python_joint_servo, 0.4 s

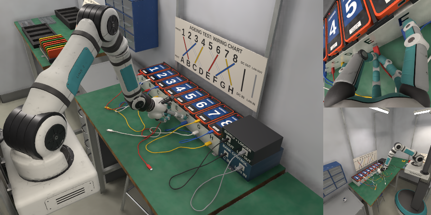R joints -34 53 107 -146 31 -10, 647 304 51, 74 14 -66, -66 -5 -75, 1, tips 0 -7 144, 89 -29 145, 7 7 145, -7 5 144, -89 -29 145. Torso joints 737. Base. Camera 34 -646 861, 43 71 -57, 85 -52 -1
arm.servo_j([-0.589, 0.930, 1.865, -2.546, 0.549, -0.179])
arm.gripper.move(0.001)
arm.move_thumb(0.000, -0.007, 0.144)
arm.move_index(0.089, -0.029, 0.145)
arm.move_middle(0.007, 0.007, 0.145)
arm.move_ring(-0.007, 0.005, 0.144)
arm.move_little(-0.089, -0.029, 0.145)
torso.move(0.737)
base.move(0.000, 0.000, 0.000)

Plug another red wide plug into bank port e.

arm.servo_j([-0.591, 0.930, 1.866, -2.544, 0.550, -0.179])
arm.gripper.move(0.000)
arm.move_thumb(0.000, -0.005, 0.143)
arm.move_middle(0.004, 0.005, 0.143)
arm.move_ring(-0.003, 0.004, 0.143)
arm.move_little(-0.090, -0.029, 0.145)
